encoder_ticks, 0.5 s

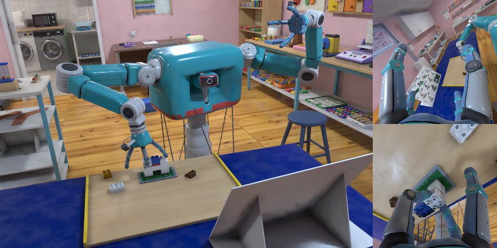R joints 4 100 -17 130 -89 65 55, 299 -411 85, 2 12 -99, -96 27 1, 25, tips 0 -18 122, 76 0 122, 0 20 122, -76 0 122. L joints 53 54 10 117 -62 67 -87, 390 187 518, 19 -98 -7, -96 -20 21, 126, tips 0 73 123, 73 0 123, 0 -73 123, -73 0 123. Torso joints 355. Base. Camera 1319 -800 658, -81 45 -37, 51 86 -6
2091,3182,1853,3530,1036,2793,2669,25,0,-18,122,76,0,122,0,20,122,-76,0,122,2648,2662,2165,3374,1337,2808,1059,126,0,73,123,73,0,123,0,-73,123,-73,0,123,355,0,0,2048

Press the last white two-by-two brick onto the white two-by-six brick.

2094,3162,1839,3526,1015,2797,2671,10,0,7,106,76,0,122,0,-16,96,-75,0,122,2650,2661,2163,3373,1336,2807,1059,126,0,73,123,73,0,123,0,-73,123,-73,0,123,354,0,0,2048
